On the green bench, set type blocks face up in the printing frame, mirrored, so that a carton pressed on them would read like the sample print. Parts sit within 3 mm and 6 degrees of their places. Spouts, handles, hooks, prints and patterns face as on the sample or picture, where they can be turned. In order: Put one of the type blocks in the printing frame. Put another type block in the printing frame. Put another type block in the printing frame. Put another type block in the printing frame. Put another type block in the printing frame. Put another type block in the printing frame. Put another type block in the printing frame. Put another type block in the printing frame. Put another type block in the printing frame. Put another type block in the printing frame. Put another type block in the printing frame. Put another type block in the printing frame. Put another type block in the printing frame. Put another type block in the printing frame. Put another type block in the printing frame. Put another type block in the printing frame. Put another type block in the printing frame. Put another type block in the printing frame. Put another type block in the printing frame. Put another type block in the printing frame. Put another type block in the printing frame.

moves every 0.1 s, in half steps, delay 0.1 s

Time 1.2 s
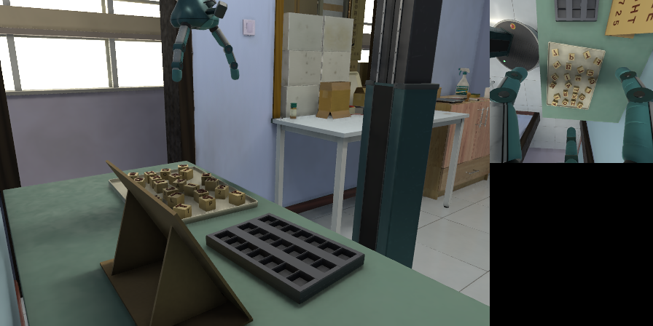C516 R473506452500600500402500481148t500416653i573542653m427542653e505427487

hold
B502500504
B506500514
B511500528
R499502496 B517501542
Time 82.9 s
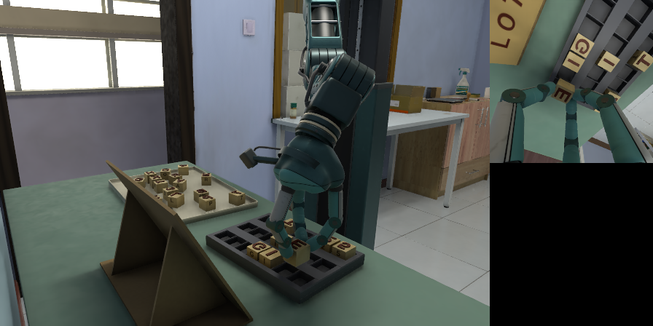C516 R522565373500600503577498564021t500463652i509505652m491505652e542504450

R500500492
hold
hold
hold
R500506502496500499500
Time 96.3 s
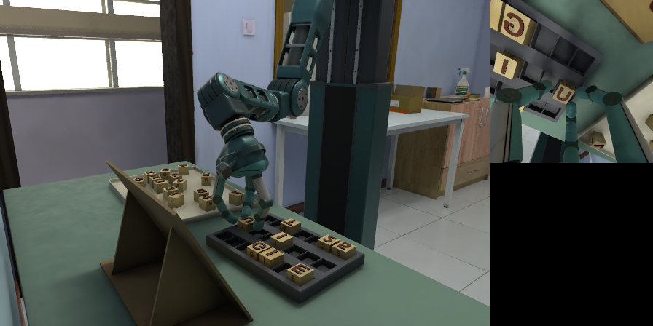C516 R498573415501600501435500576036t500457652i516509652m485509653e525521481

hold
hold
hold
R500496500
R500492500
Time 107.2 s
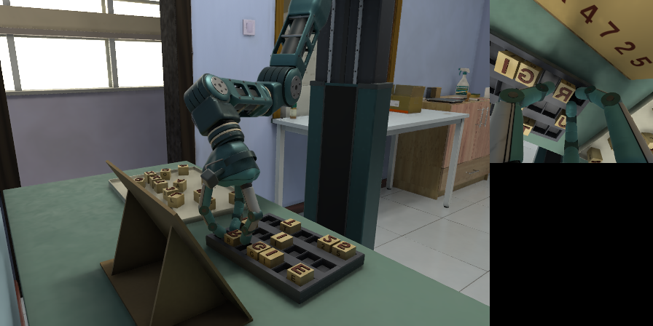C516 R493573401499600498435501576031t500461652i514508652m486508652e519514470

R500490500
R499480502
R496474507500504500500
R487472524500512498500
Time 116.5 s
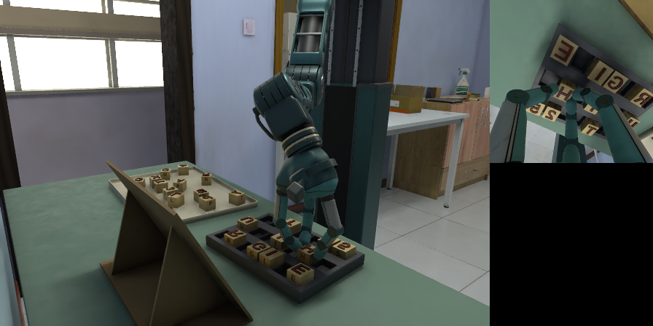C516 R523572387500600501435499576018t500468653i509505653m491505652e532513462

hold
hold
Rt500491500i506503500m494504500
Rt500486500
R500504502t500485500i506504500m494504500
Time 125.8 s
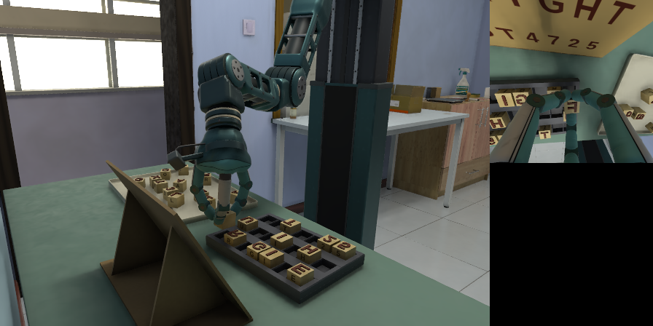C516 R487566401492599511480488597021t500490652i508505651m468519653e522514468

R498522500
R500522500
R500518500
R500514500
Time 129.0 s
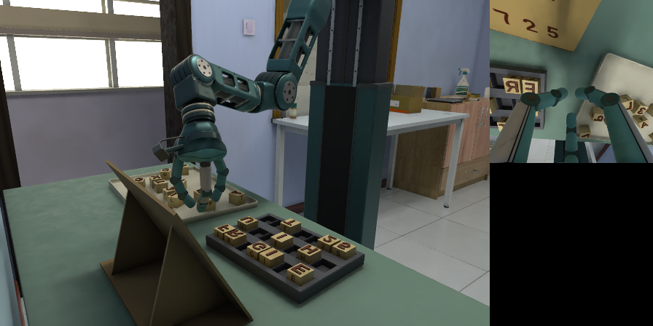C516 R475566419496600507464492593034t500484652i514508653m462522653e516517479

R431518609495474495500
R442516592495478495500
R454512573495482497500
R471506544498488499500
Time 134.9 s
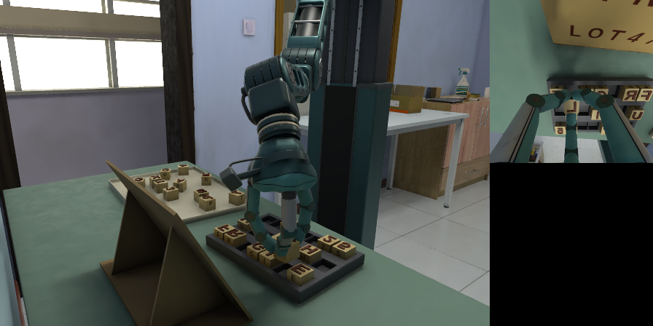C516 R512565372501600500482500598021t500490652i509505653m468519653e528504452

R500518498505502503500
R498520499
R498522500
R500520500
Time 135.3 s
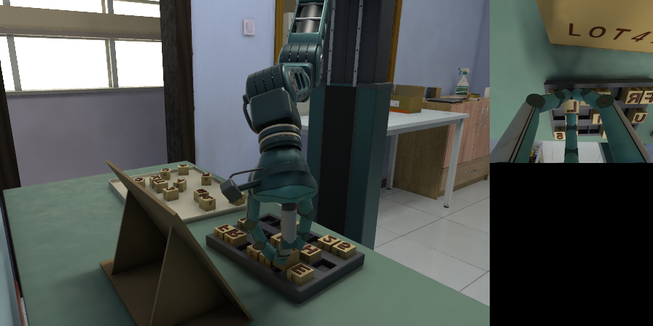C516 R512569372500600503483497599021t500490652i509505653m468519653e528502450

R500518500
R500514500
R500510500
hold
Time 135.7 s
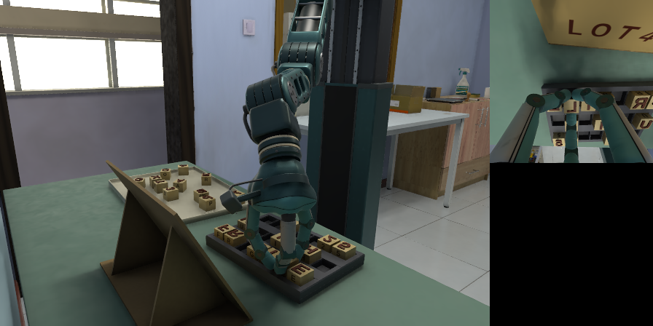C516 R512572372500600503483497599021t500490652i509505653m468519653e528501450

hold
hold
Rt500493500i506504500m494503500
Rt500490500m491505500
Rt500491499m490506500
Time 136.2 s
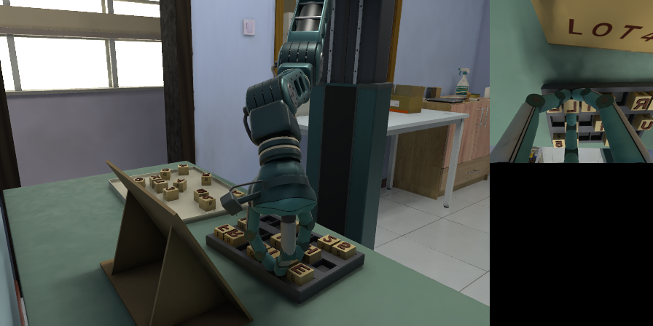C516 R512573372500600502483498599023t500489652i509505652m467519653e528501450

R500500500502500500500t500496500i506503500m495503500
Rt500502501i501501500m501499500
Rm505497499
Ri498499500m504498499
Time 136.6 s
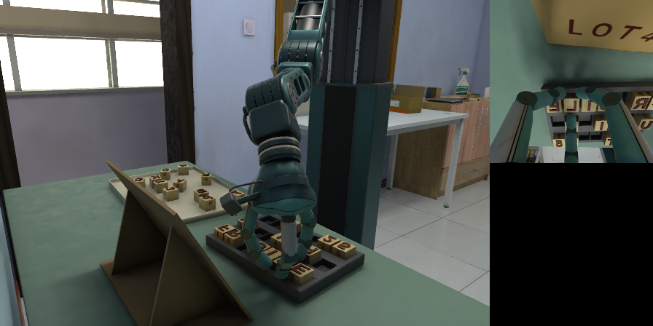C516 R512572372500600503483497599039t500481652i516509652m460523653e528500449

hold
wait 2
R500498500
R498492500
R499480502
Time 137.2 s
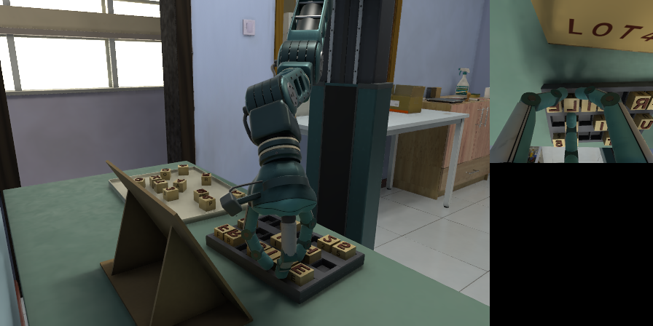C516 R512573372500600503483497599033t500484653i514508652m464521652e528500449

R496472507
R485470522
R470476540500502500500
R452488567
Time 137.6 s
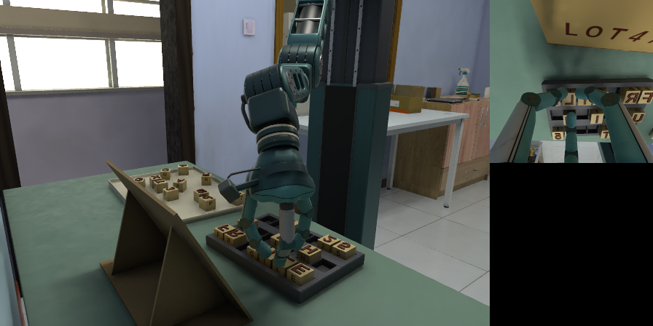C516 R510568374500600503483497599033t500484653i514508652m464521652e528503452

R439496589500504500500
R430500603500504500500
R425500608498504500500
R423500609500504500500
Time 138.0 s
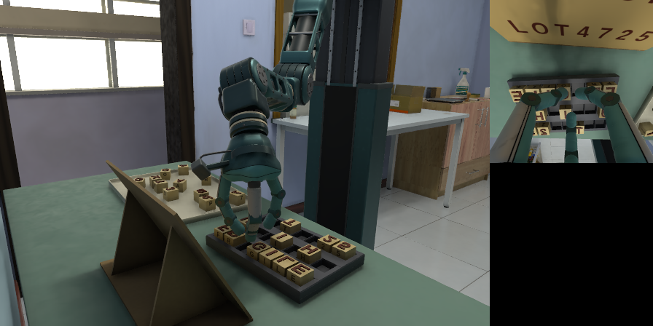C516 R499566390500600502486498599033t500484653i514508652m464521652e525513465

R423500609500504500500
R423500609500504500500
R423500609500504500500
R423500607502504500500
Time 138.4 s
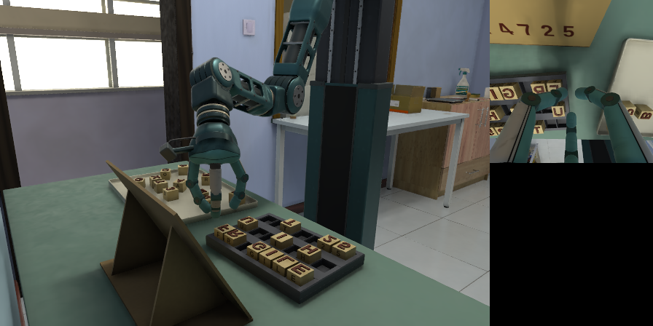C516 R483566413500600501488499599033t500484653i514508652m464521652e522520480

R423500609502504500500
R425500608500504500500
R425502608500504500500
R423502607500504502500
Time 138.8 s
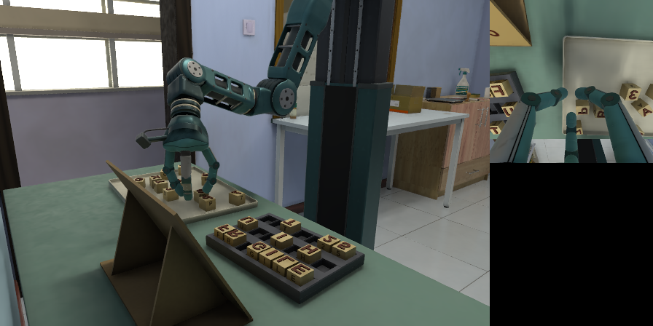C516 R468566435501600501491500600033t500484653i514508652m464521652e518522490

R423506609500504502500
R425512606500504500500
R429516601502504500500
R438514587500504500500
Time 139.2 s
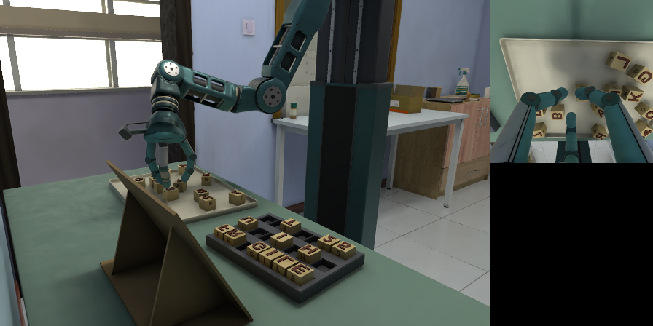C516 R452567457500600500494500600033t500484653i514508652m464521652e512521498

R453512569
R469506544
R487502522
R495500505
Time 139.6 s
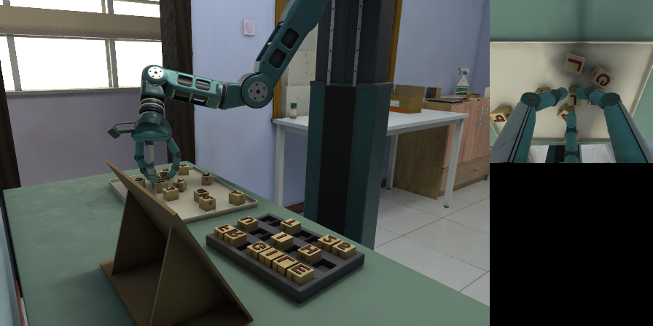C516 R442570472500600499496501600033t500484653i514508652m464521652e505518503

hold
hold
hold
R500504500500502500500
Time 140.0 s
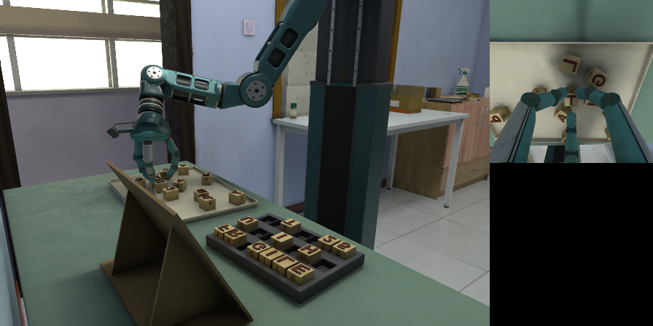C516 R441570472500600500496500600033t500484653i514508652m464521652e505518503

R500512500500504500500
R500518500
R500520498
R500518498
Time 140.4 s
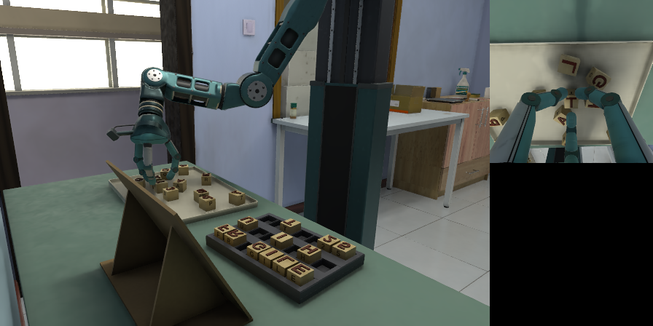C516 R441572473500600500497500600033t500484653i514508652m464521652e505518503

R500512500
R500506500
hold
hold
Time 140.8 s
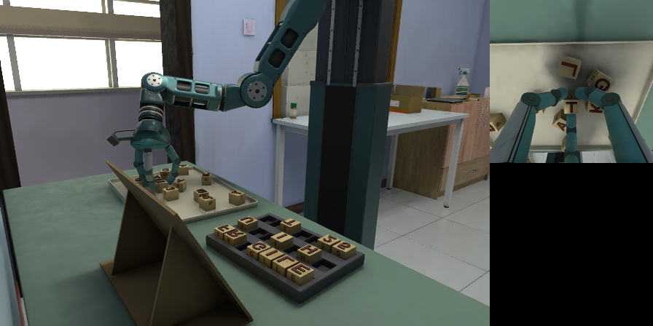C516 R441575472500600500497500600033t500484653i514508652m464521652e505518503

hold
Rt500506500i495497500m506496500
hold
hold
Rt500503499i497498500m505497500
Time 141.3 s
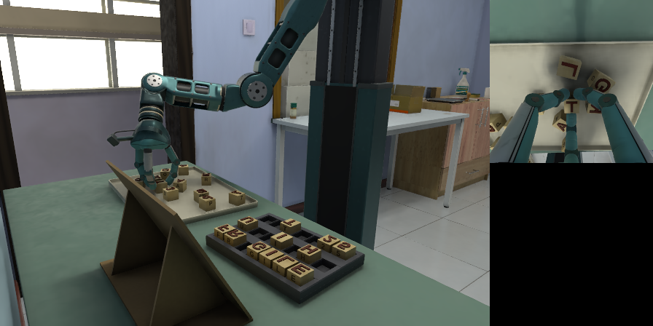C516 R441575472500600500497500600025t500488653i511506653m467519652e505518503

Rt500504499i496498500m507496500
Rt500505498i495497499m510494499
Rt500505498i494497498m511494498
Ri494497497m513493497
Rt500504497i495497496m514492496
hold
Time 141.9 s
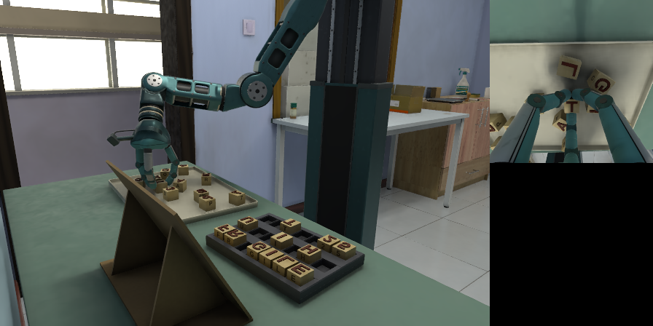C516 R441574472500600500497500600022t500490653i509505653m467519654e505518503

hold
hold
R500496500
R500490500
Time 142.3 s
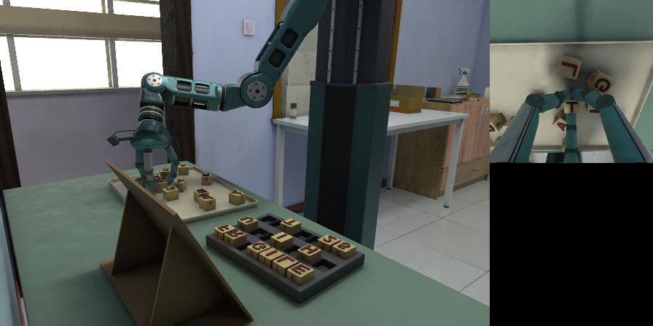C516 R441574472500600500497500600021t500490652i508505652m468519653e505518503

R500476500
R502464500
R504454493
R514454482
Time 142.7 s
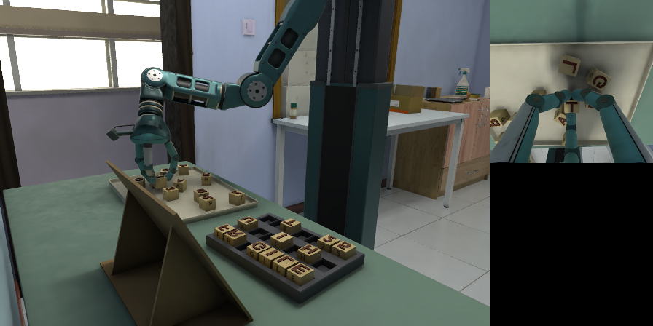C516 R441570472500600500497500600021t500490652i508505652m468519653e505518503

R532462464502498500500
R552476442502496500500
R571488419
R583496406500496500500
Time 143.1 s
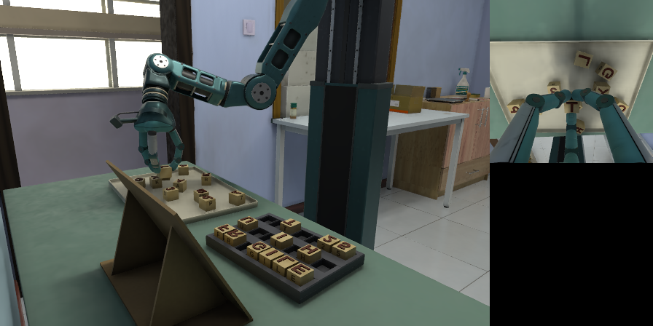C516 R447562465500600500496500600021t500490652i508505652m468519653e508520500

R589500401500496498500
R589500401500496498500
R588500401500496498500
R588502401500494500500
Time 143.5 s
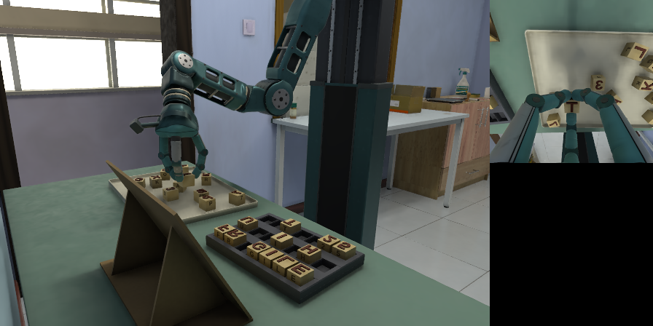C516 R464562446500600501493499600021t500490652i508505652m468519653e518523494

R589500399
R589500401500496498500
R589500401498496499500
R589502399498494499500
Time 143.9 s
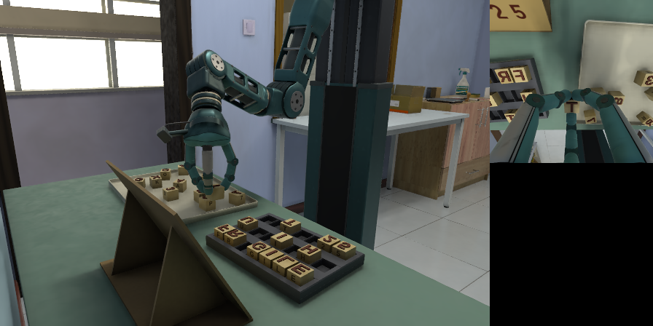C516 R483562425500600501490499600021t500491652i508505652m468519653e525523487

R589500399
R587500399500496500500
R588502401500496500500
R589504401500494498500
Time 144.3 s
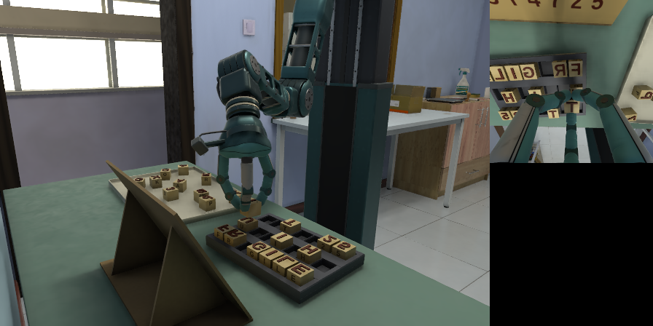C516 R501562405501600501487499599021t500491652i508505652m468519653e529521477

R588508401498494499500
R583512406
R571512419498496500500
R555508438
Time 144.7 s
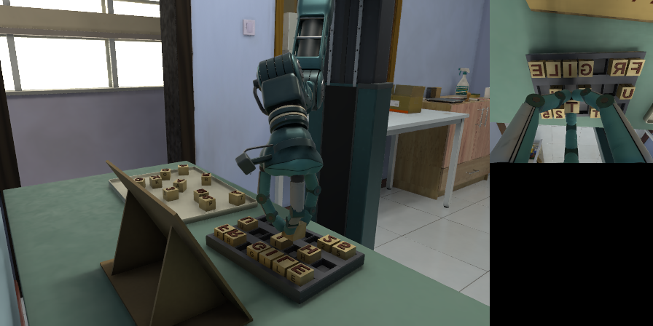C516 R519564385501600502484499599021t500491652i508505652m468519653e534515464

R534504461
R516502482
R504500493
hold
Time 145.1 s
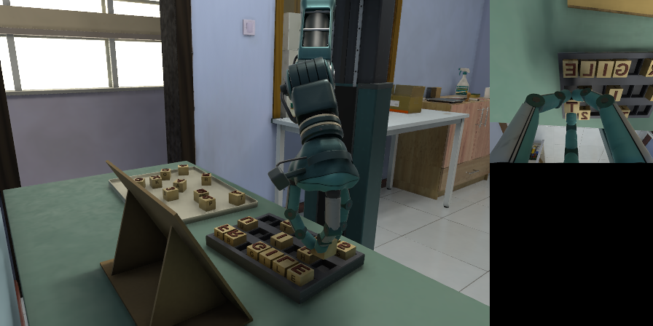C516 R527565375501600501482499598021t500491651i508505652m468519653e537510457

hold
hold
R498504500503498497500
R498510500505498495500
R498516499505498495500
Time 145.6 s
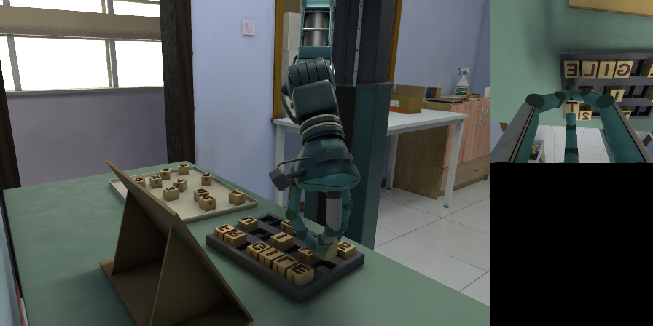C516 R527566375501600502482499598021t500491651i508505652m468519653e536509456

R498520500503498497500
R498522500
R500522500
R500516500
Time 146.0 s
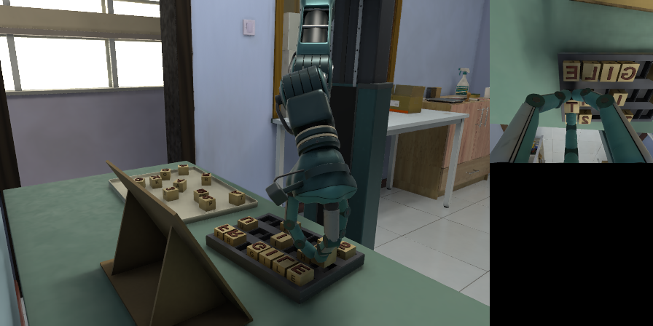C516 R527570375504600505481496598021t500491651i508505652m468519653e535507454

R500512500
R500508500
R500506500
hold
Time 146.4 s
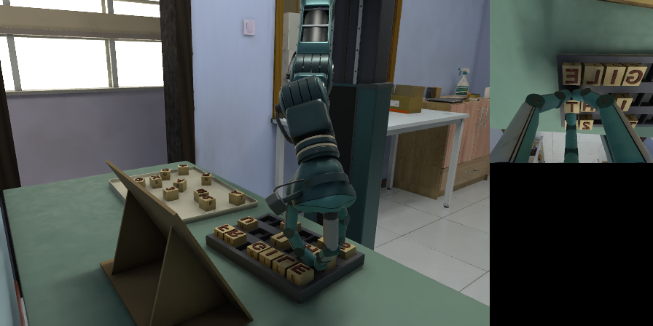C516 R527573375504600505481496598021t500491651i508505652m468519653e535507454

hold
hold
Rt500493500i506504500m494503500
Rt500490500m491505500
Rt500491499m490506500
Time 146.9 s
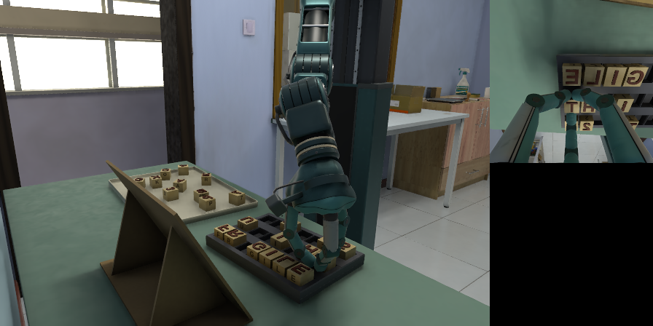C516 R527573375504600504481496598022t500490651i509505652m467519654e535507454

Rt500496500i505503500m494503500
Rt500501500i501501500m501499499
Rt500503501m504498499
hold
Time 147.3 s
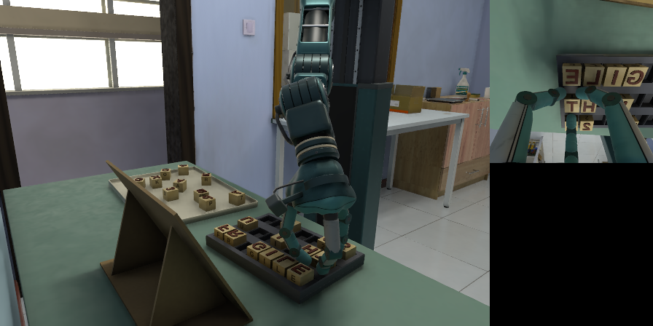C516 R527573375504600504481496598039t500482651i515509652m459524653e535507454

Rt500501501i499499501
hold
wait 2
R500496500
R500492500
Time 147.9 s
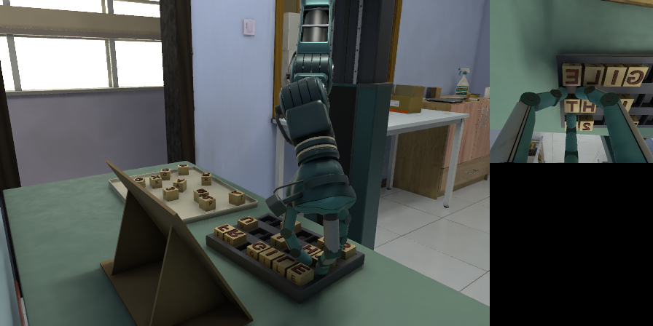C516 R527573375504600504481496598034t500484652i514508653m462522653e535507454

R499480502
R496472509
R490470525500504500500
R482478547500508502500
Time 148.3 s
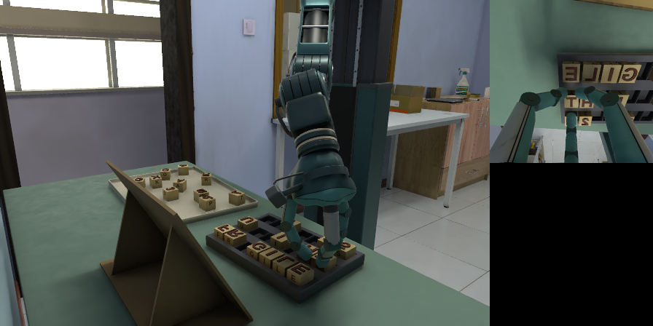C516 R527569375504600504481497598034t500484652i514508653m462522653e535508455

R471486577500512502500
R462494601500516502500
R456500617500518502500
R453502624499520502500
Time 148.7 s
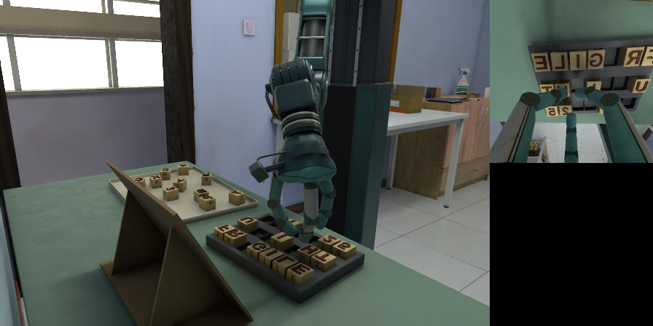C516 R521566389503600503489497599034t500484652i514508653m462522653e535517468

R452502627499520502500
R452502627500520502500
R451504625500518502500
R450506625500518502500
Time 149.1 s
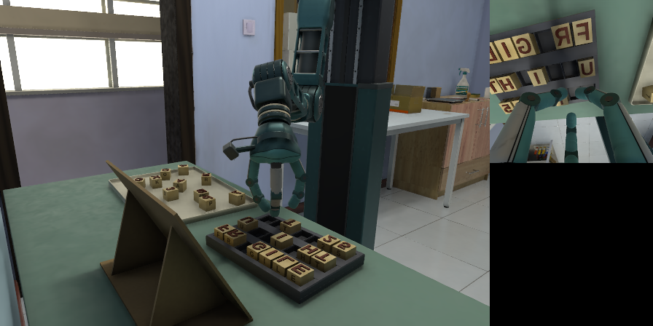C516 R512566415502600501503499600034t500484652i514508653m462522653e538526489

R453512622500520502500
R454518620500520502500
R462518601500516502500
R469512579500512502500
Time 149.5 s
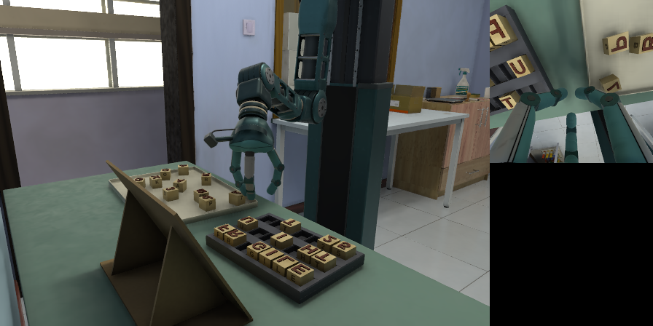C516 R502568440501600500516500599034t500484652i514508653m462522653e544530506

R481506548
R489502523500504502500
R496502507
hold
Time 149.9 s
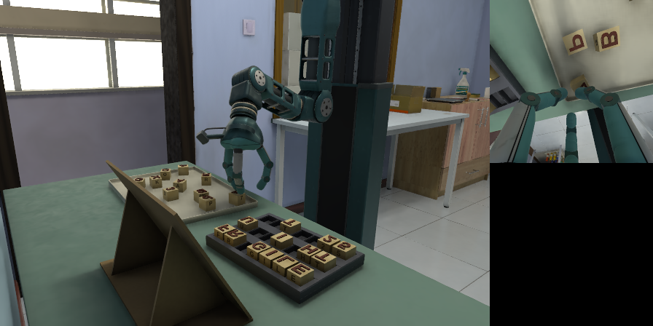C516 R498569451500600499522500598034t500484652i514508653m462522653e548530512

hold
R500500500
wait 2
Ri506504499m508496501
Rm506497502
Ri506504499m506497502
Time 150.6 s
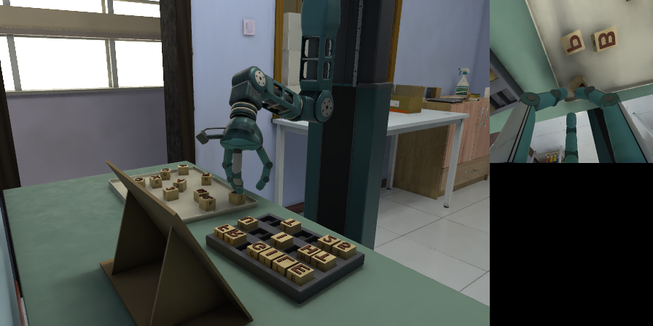C516 R498570452500600500522500597034t500484652i514508653m463521653e549530512

Ri508504500m507496501
Ri509505500m508495500
Ri509505500m509495499
Ri510506501m509495499
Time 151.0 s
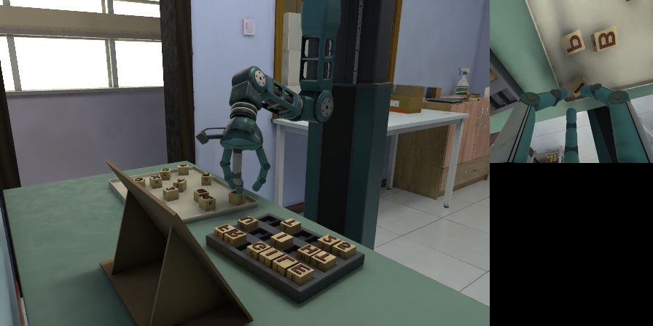C516 R498570452500600500522500597034t500484652i523513652m472516655e549530512

Ri510506501m509495499
Rm509495498
Ri505503500m507496499
hold
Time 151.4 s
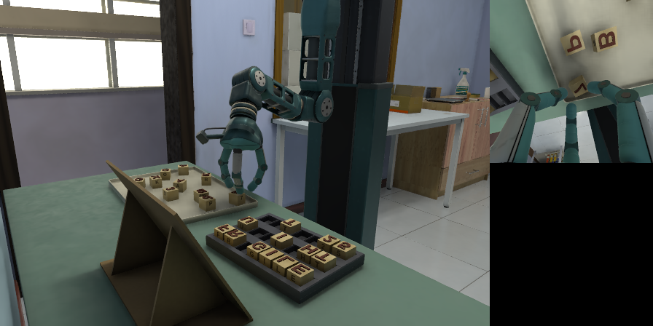C516 R498570452500600500522500597035t500484652i534520653m482510653e548530512

hold
R500506500
R500512500
R500518502
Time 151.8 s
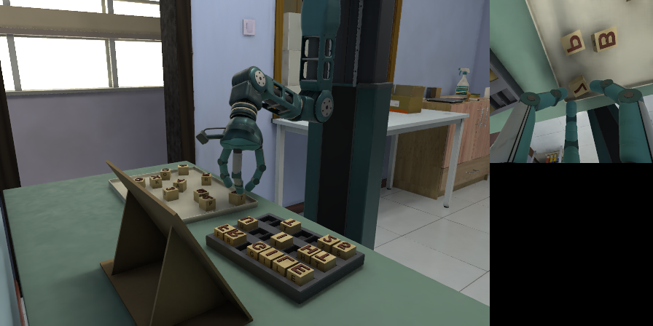C516 R497570452500600500522500597033t500484652i537521653m486508653e549530512

R500520502502498500500
R500518500
R500512498500500500500
R500506500
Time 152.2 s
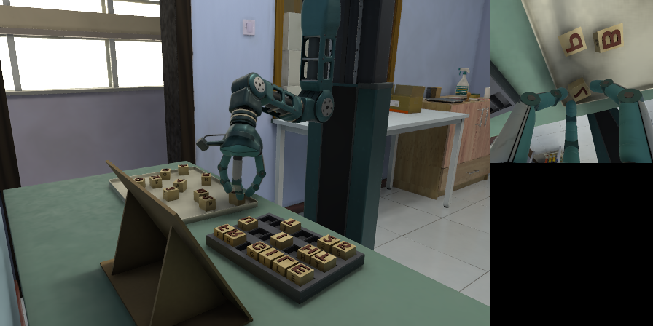C516 R498574452500600501522499598033t500484652i537521653m486508653e549530512

hold
hold
R500500500
Rt500506500i494496500m505497500
hold
